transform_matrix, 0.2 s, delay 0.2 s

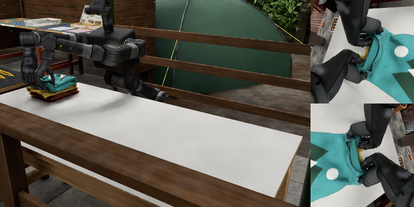R 636 -56 96, -28 -26 -93, 68 62 -38, 25, tips 15 27 124, 21 67 125, 4 67 125, -12 67 122, -28 70 109. L 638 61 94, -30 22 -93, -74 56 37, 25, tips 15 -27 124, 21 -67 125, 4 -67 125, -13 -68 122, -28 -70 109. Base. Camera 1640 1359 600, -78 -51 -36, -55 84 1
right matrix: -0.676 0.683 -0.275 0.636 0.737 0.624 -0.261 -0.056 -0.006 -0.379 -0.925 0.096; gripper: 0.025; thumb: 0.015 0.027 0.124; index: 0.021 0.067 0.125; middle: 0.004 0.067 0.125; ring: -0.012 0.067 0.122; little: -0.028 0.070 0.109
left matrix: -0.603 -0.738 -0.301 0.638 -0.797 0.560 0.224 0.061 0.003 0.375 -0.927 0.094; gripper: 0.025; thumb: 0.015 -0.027 0.124; index: 0.021 -0.067 0.125; middle: 0.004 -0.067 0.125; ring: -0.013 -0.068 0.122; little: -0.028 -0.070 0.109
base: 0.000 0.000 0.000

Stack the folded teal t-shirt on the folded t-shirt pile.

right matrix: -0.685 0.680 -0.261 0.649 0.728 0.635 -0.258 -0.058 -0.009 -0.367 -0.930 0.097; gripper: 0.026; thumb: 0.015 0.026 0.124; ring: -0.012 0.068 0.122
left matrix: -0.597 -0.746 -0.296 0.650 -0.802 0.555 0.221 0.063 0.000 0.369 -0.929 0.095; gripper: 0.026; thumb: 0.015 -0.026 0.124; middle: 0.004 -0.068 0.125
